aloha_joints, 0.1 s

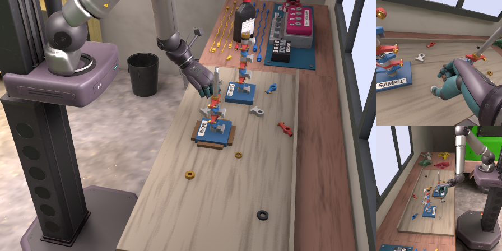R joints -16 48 27 125 61 -51 6, 442 217 105, 21 31 -93, 82 -57 0, 19, tips 15 23 124, 15 70 125, 6 44 74, -9 40 66, -21 39 60. Torso joints 704. Base. Camera 661 -987 864, -20 78 -59, 97 24 0
[-0.287, 0.831, 0.468, 2.178, 1.066, -0.894, 0.107, 0.19, 0.015, 0.023, 0.124, 0.015, 0.070, 0.125, 0.006, 0.044, 0.074, -0.009, 0.040, 0.066, -0.021, 0.039, 0.060, 0.704, 0.000, 0.000, 0.000]

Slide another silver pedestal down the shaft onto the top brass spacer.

[-0.334, 0.931, 0.461, 2.178, 1.065, -0.987, 0.224, 0.19, 0.014, 0.023, 0.124, 0.014, 0.070, 0.126, 0.006, 0.044, 0.074, -0.009, 0.040, 0.067, -0.021, 0.039, 0.060, 0.704, 0.000, 0.000, 0.000]
